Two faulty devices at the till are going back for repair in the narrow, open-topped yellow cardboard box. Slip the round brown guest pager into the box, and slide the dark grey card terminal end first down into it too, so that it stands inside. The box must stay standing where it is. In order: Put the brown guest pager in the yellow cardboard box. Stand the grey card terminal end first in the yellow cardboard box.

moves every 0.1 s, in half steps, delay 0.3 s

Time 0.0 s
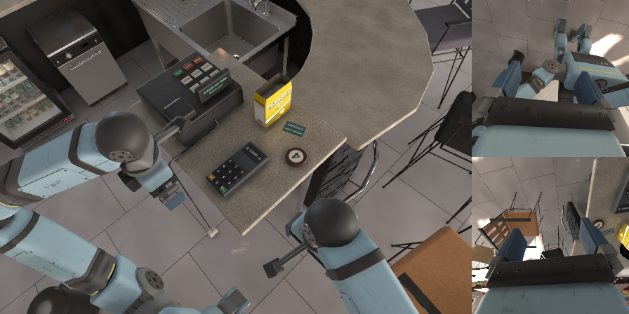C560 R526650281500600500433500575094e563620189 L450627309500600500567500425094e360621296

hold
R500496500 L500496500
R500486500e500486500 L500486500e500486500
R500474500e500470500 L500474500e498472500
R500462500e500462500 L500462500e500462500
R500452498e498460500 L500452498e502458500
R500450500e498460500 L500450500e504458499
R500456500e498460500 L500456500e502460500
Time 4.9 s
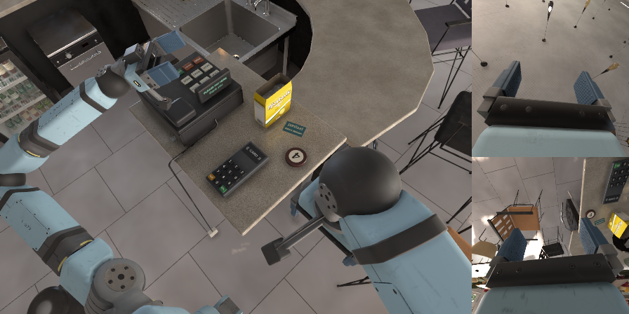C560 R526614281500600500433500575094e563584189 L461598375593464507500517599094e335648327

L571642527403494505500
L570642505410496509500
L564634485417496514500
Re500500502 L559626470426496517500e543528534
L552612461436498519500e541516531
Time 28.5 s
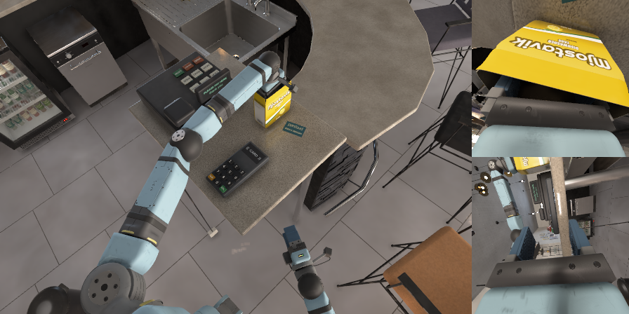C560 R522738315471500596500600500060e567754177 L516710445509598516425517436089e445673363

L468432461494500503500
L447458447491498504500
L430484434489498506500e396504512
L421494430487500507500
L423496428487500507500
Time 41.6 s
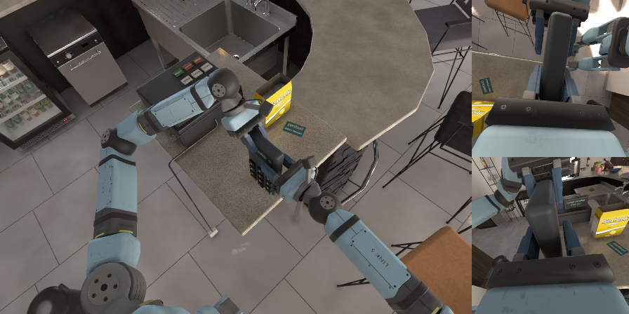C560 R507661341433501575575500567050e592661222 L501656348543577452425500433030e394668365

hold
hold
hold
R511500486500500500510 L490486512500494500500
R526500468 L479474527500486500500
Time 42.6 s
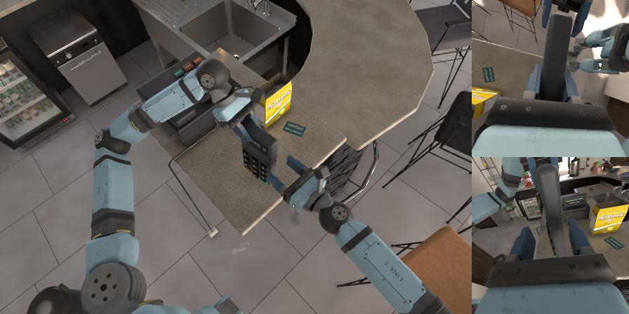C560 R515661333434500575575500566060e597661215 L496649356548577458435500424030e390667365

R527500472 L519492564500464498500e504490501
R512498487 L518494562500464498500e509492502
L518494560498464500500e511492502
L518492562498466500500
L520492561500466498500
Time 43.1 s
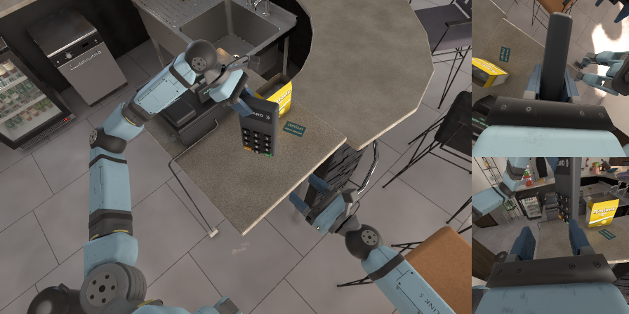C560 R526661321434500575575500566060e606660200 L497645373560577477464501407030e387664364

R502498498 L522492559500464498500
L520492559500464498500
R500500498 L518492560500466498500
L518492560500466498500
L518492560500464500500
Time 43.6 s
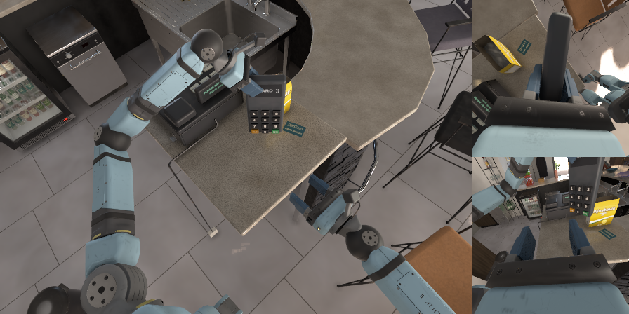C560 R526661321433500575575500567060e606660199 L502643391564577498497500400030e392662365

L518492560500464500500
L518492560500466498500e527484503
L518492562502466498500e529480502
L514494573502464498500
L514498583500464498500
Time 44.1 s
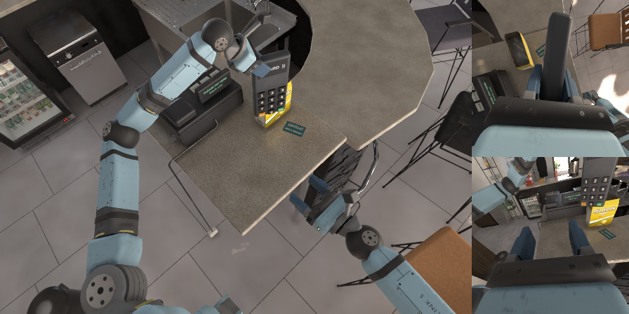C560 R526661321433500575575500567060e606660199 L507642408561577520531500405030e400659366

L513502587500468500500
L510502584500474500500
L506500564500480498500
L504498540502486498500
L502496518502492500500
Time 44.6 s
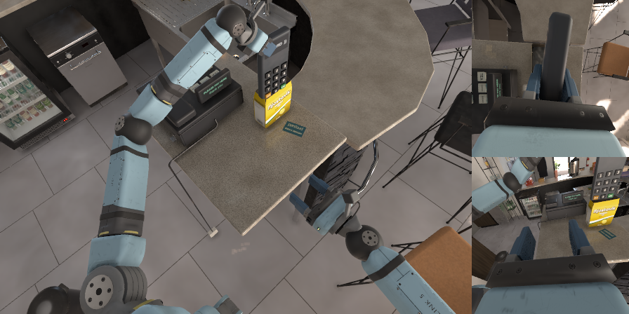C560 R526661321433500575575500567060e606660199 L511643431551577538560500420030e411655367

hold
hold
hold
L502496498502500498500
hold
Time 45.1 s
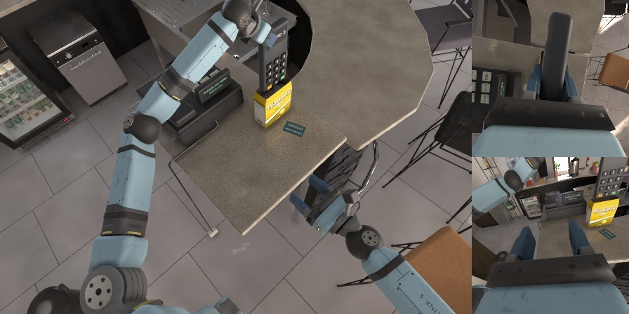C560 R526661321433500575575500567060e606660199 L512643439547577542567500426030e418653367

hold
R499498496
hold
hold
hold
L498512498
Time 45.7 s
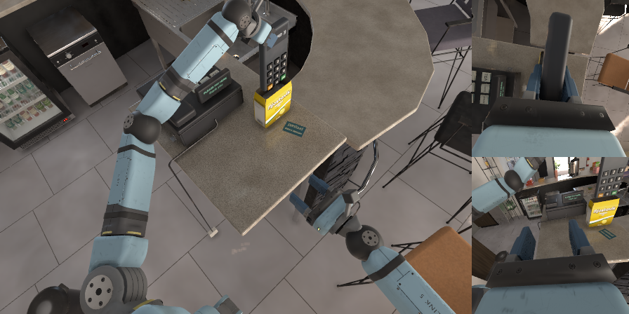C560 R526661321433500575575500567060e606660199 L512643439548577543567500426030e418653367

L498532498
L496548501500500498500
L498554500e478522502
L498560498500500498500e478526502
L501560494500500498500e480530502
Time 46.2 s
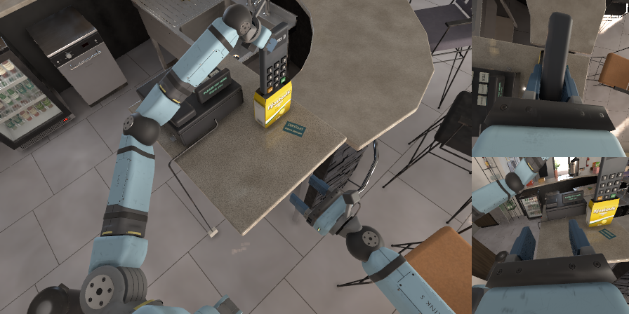C560 R526661320433500575575500567060e606660199 L512649439548577543567500425030e417656367

L501558494e482526502
L501554496500500498500e484520501
L499554496
L497554496
L499554496
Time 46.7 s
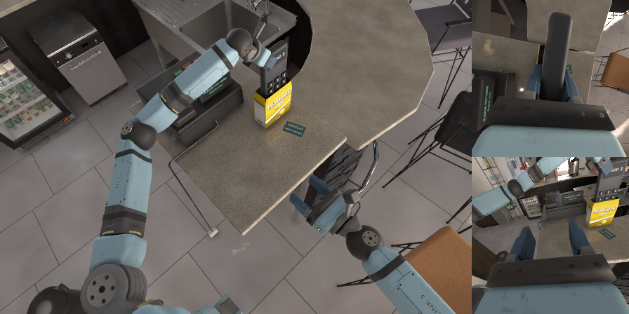C560 R526661320433500575575500567060e606660199 L512666439549576542567498426030e411663367

L501554496502500502500
L503550495
L503542493502500502500
L501532494
L499520496
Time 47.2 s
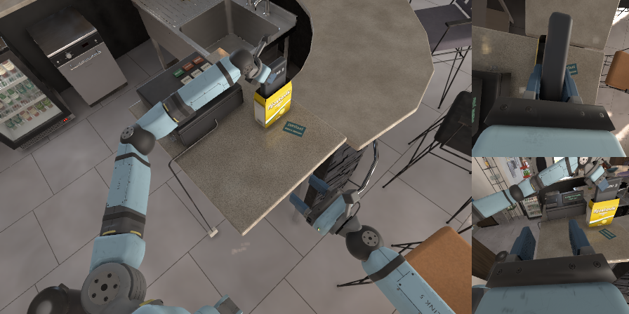C560 R526661321433500575575500567060e606660199 L512683439549576542567499426030e408670367

L499508496
hold
hold
hold
hold
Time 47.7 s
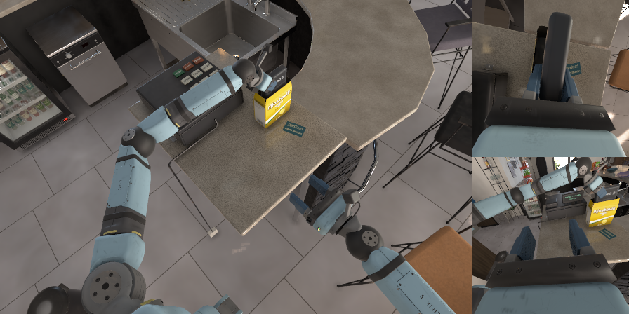C560 R526661320433500575575500567060e606660199 L513690438548577543567500426030e407674367

hold
L500494498
hold
hold
L500498498502500500520
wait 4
L500502502
hold
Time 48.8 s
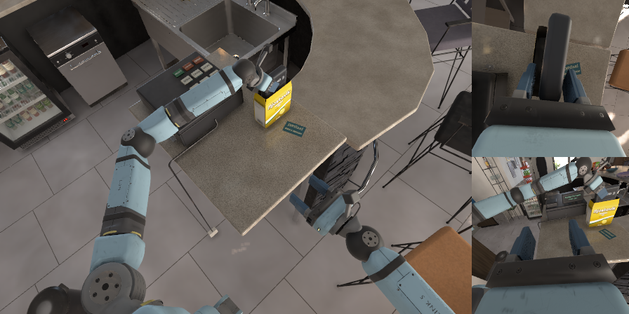C560 R526661320433500575575500567060e606660199 L513690438548576543567500426050e406673367

hold
hold
L490484490500500500510
L478464480e471482498
L463442468e458474496
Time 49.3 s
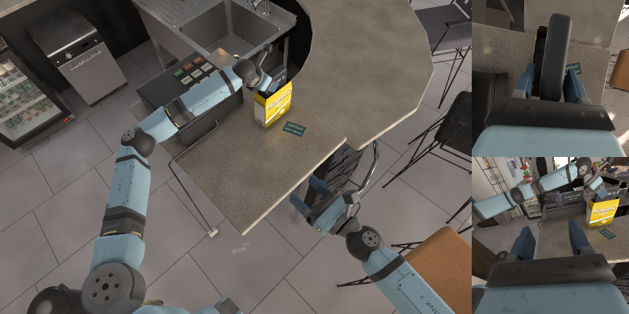C560 R526661320433500575575500567060e606660199 L513690438548576543567500426050e406674367

L455428458
L453424456
L455430460
L468446470
L478464480
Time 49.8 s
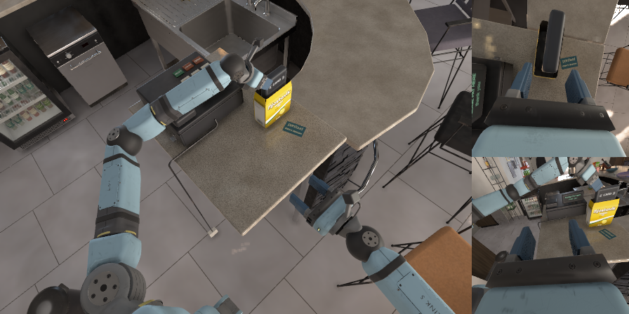C560 R525661320433500575575500567060e606660199 L504676430548576544567500426060e398669366

L490480492
hold
R500500500 L500502500
L500502500
hold
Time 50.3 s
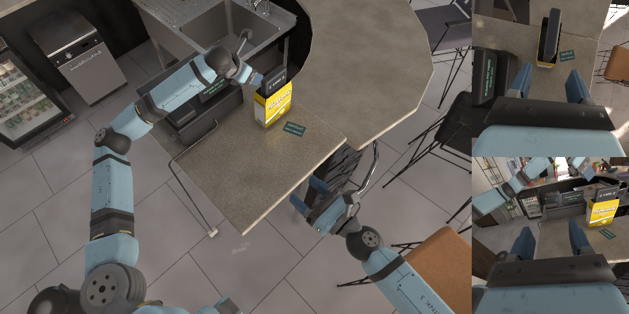C560 R525661320433500575575500567060e606660199 L497665424548576543567500426060e390666365

hold
hold
hold
hold
hold
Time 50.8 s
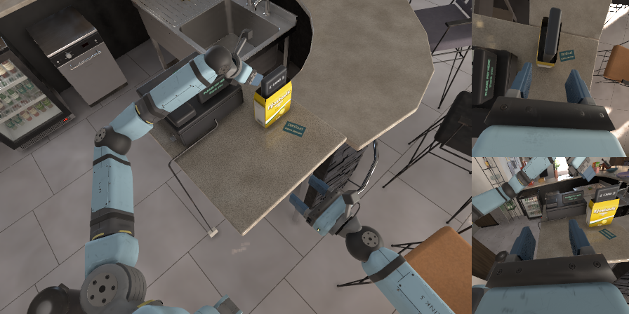C560 R525661320433500575575500567060e606660199 L497665424548576543567500426060e390666365

hold
hold
hold
